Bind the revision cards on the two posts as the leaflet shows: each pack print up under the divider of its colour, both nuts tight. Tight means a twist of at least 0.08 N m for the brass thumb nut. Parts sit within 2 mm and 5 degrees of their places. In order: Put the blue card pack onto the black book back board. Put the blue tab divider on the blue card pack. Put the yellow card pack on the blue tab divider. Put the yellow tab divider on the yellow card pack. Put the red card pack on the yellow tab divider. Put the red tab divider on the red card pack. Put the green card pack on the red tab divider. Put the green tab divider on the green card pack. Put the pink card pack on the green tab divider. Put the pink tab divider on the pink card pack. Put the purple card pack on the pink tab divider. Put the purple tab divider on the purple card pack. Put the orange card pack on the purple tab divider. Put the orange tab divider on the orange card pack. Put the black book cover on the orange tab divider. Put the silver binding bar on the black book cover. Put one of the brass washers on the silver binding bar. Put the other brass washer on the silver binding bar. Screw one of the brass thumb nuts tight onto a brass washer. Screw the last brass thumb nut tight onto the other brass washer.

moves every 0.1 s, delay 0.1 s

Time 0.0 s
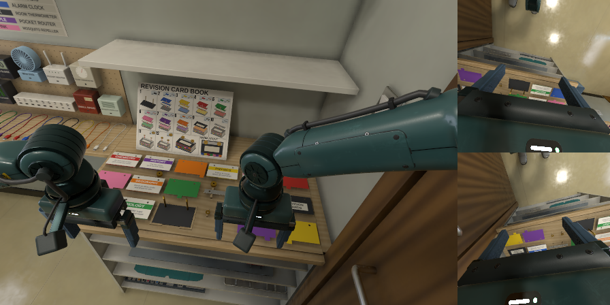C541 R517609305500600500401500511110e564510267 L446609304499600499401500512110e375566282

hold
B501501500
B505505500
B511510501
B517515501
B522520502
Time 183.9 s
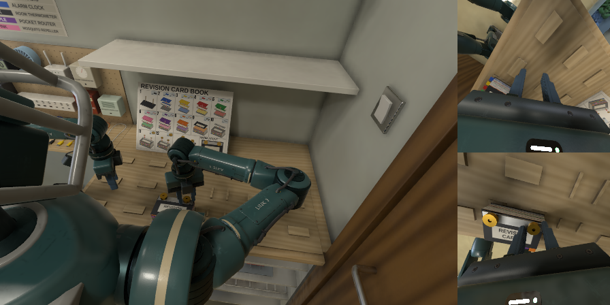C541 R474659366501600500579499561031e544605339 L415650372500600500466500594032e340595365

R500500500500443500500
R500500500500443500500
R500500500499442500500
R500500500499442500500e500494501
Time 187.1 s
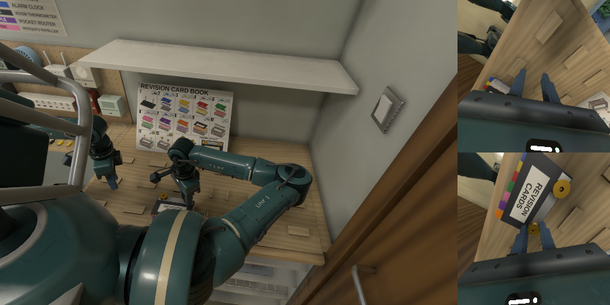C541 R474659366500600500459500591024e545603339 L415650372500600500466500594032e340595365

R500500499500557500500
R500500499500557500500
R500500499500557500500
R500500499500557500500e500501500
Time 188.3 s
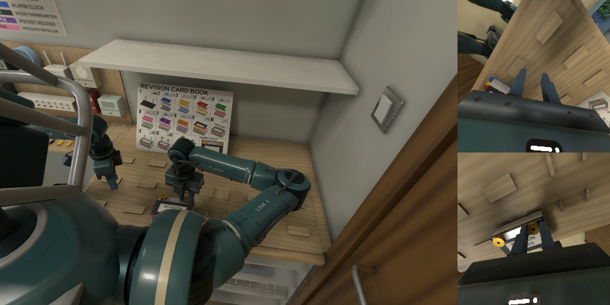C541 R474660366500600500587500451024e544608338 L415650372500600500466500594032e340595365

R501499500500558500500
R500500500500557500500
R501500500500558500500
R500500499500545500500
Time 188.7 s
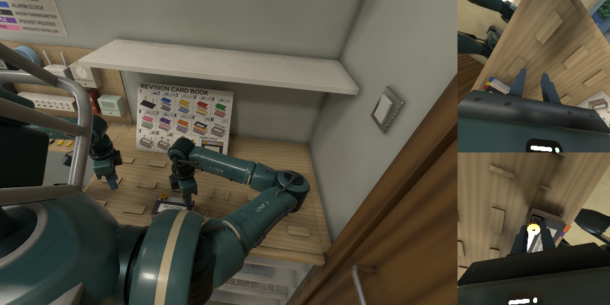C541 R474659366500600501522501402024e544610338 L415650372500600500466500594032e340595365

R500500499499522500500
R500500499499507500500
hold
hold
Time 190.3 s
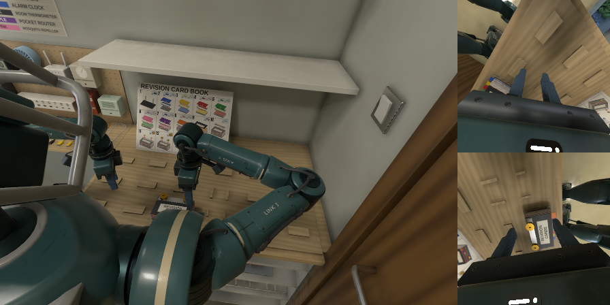C541 R484641359500600501491501400083e554600328 L415650372500600499466500594032e340595365

R527483479
R519488485
R511494492
hold
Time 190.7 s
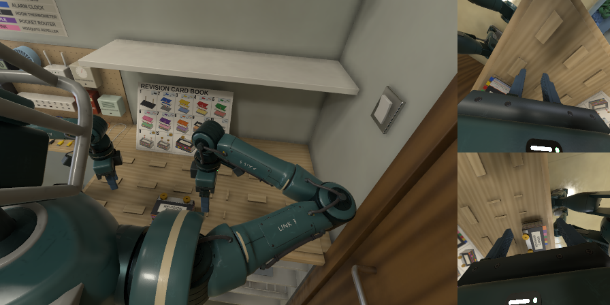C541 R495635351500600501491501400089e560598317 L415650372500600500466500594032e340595365

R501500499
hold
hold
hold
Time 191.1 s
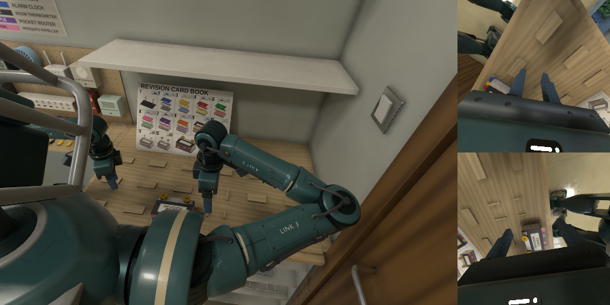C541 R495634350500600500491500400089e560598317 L415650372500600500466500594032e340595365

hold
hold
hold
hold
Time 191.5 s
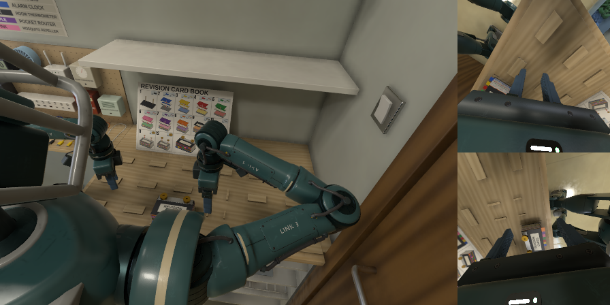C541 R495634350500600500491500400089e560598317 L415650372500600500466500594032e340595365

hold
hold
hold
hold
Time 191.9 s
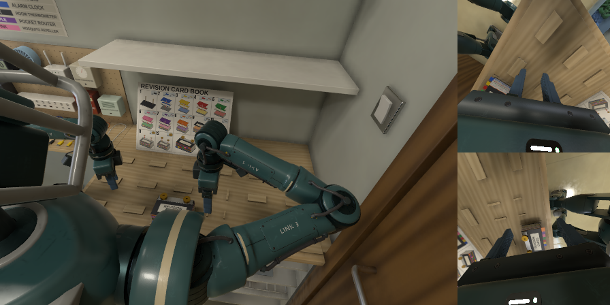C541 R495634350500600500491500400089e560598317 L415650372500600500466500594032e340595365

done
